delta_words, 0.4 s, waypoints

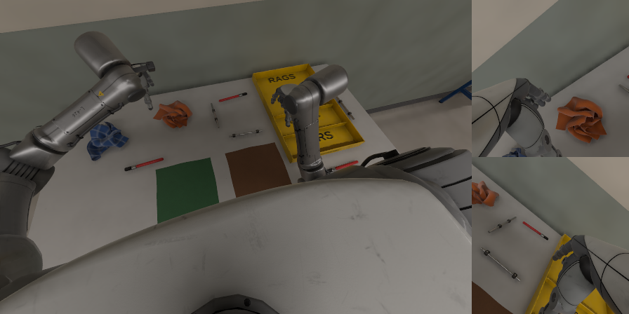R 171 477 425, 0 100 0, -31 0 95, 73, tips 9 -10 133, 17 112 134, 7 47 81, -10 44 72. L -320 429 469, 0 100 0, 31 0 -95, 104, tips 9 10 133, 25 -112 135, 7 -112 135, -11 -113 131. Base. Camera 1462, 0 90 44, 100 0 0

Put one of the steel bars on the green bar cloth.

R open 1t500500500i500500500m500500500r500500500 L right 0 tipaway 0 close 31i492500500m500565447r500571446
